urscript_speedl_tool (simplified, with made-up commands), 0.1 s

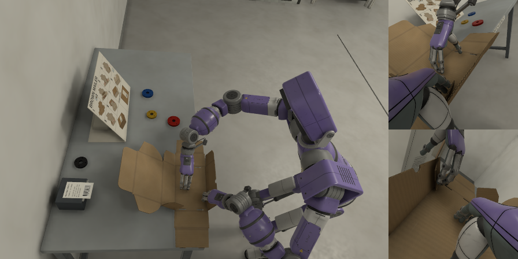R 101 1258 733, -2 100 -1, -1 -1 -100, 96, tips 15 -12 123, 21 106 124, 4 107 125, -13 107 121. L 241 1229 596, 16 98 14, 85 -7 -53, 96, tips 15 13 123, 21 -109 123, 4 -106 125, -13 -107 122. Base. Camera 2054, 8 77 63, 99 -11 0

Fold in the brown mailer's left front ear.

right: speedl(in_tool([0.000, 0.000, 0.000, 0.00, 0.00, 0.00]), a=5)
right: rq_move(20)
right: set_thumb([0.000, 0.000, 0.000])
right: set_index([0.000, 0.000, 0.000])
right: set_middle([0.000, 0.000, 0.000])
right: set_ring([0.000, 0.000, 0.000])
left: speedl(in_tool([-0.062, -0.024, -0.029, 0.03, -0.02, 0.08]), a=5)
left: rq_move(1)
left: set_thumb([0.000, 0.000, 0.000])
left: set_index([0.011, 0.000, -0.003])
left: set_middle([0.000, 0.000, 0.000])
left: set_ring([0.000, 0.000, 0.000])
set_base([0.000, 0.000, 0.00])
